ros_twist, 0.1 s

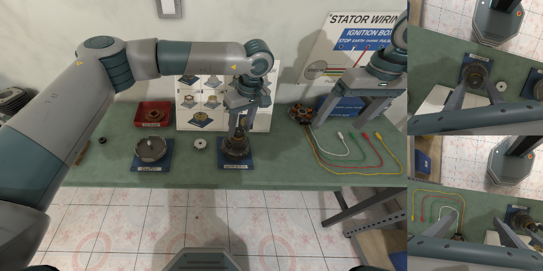R 488 -395 989, 0 0 -100, 2 100 0, 110. L 542 -126 900, 0 0 -100, -39 92 0, 51. Base. Head 0 50. Camera 132 -3 1363, 64 0 -77, 0 -100 0

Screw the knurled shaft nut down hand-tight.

right_twist: {linear: {x: 0.000, y: 0.000, z: 0.000}, angular: {x: 0.00, y: 0.00, z: 0.00}}
right_gripper: {position: 0.110}
left_twist: {linear: {x: 0.000, y: 0.000, z: 0.000}, angular: {x: 0.01, y: 0.01, z: 2.02}}
left_gripper: {position: 0.051}
cmd_vel: {linear: {x: 0.000, y: 0.000}, angular: {z: 0.00}}
head: {pan: 0.00, tilt: 0.00}
